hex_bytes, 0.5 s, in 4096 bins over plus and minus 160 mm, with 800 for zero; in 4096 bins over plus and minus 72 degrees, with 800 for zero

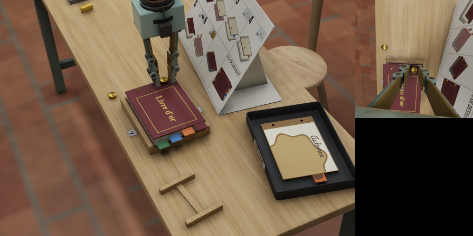R -91 1043 1295, 0 100 0, 94 0 34, 32. Camera 1130, -3 68 73, 100 5 0

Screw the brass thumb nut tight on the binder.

8008008008008007FAF21
